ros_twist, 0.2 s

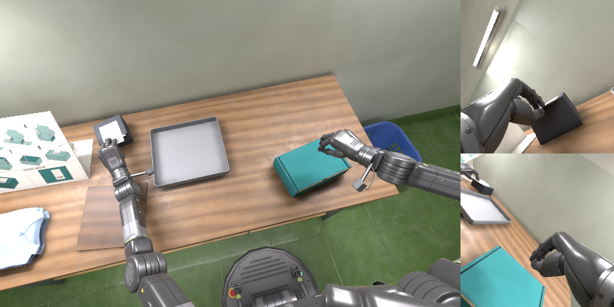R 470 -232 193, 37 17 -91, 83 39 40, 0, tips 15 42 124, 23 51 125, 7 51 125, -10 41 61, -22 40 55. L 742 508 80, 85 23 -47, -45 -12 -88, 0, tips 15 -38 124, 24 -53 126, 6 -53 125, -10 -40 66, -21 -39 59. Base. Camera 189 139 910, 43 -8 -90, -23 -97 -3

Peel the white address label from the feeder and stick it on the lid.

right_twist: {linear: {x: 0.000, y: 0.000, z: 0.000}, angular: {x: 0.00, y: 0.00, z: 0.00}}
right_gripper: {position: 0.000}
right_thumb: {thumb_x: 0.000, thumb_y: 0.000, thumb_z: 0.000}
right_index: {index_x: 0.000, index_y: 0.000, index_z: 0.000}
right_middle: {middle_x: 0.000, middle_y: 0.000, middle_z: 0.000}
right_ring: {ring_x: 0.000, ring_y: 0.000, ring_z: 0.000}
right_little: {little_x: 0.000, little_y: 0.000, little_z: 0.000}
left_twist: {linear: {x: 0.000, y: 0.000, z: 0.000}, angular: {x: 0.00, y: 0.00, z: 0.00}}
left_gripper: {position: 0.000}
left_thumb: {thumb_x: 0.000, thumb_y: -0.015, thumb_z: -0.008}
left_index: {index_x: -0.006, index_y: 0.005, index_z: -0.005}
left_middle: {middle_x: -0.005, middle_y: 0.010, middle_z: -0.005}
left_ring: {ring_x: 0.000, ring_y: 0.005, ring_z: -0.005}
left_little: {little_x: 0.005, little_y: 0.000, little_z: -0.007}
cmd_vel: {linear: {x: 0.000, y: 0.000}, angular: {z: 0.00}}
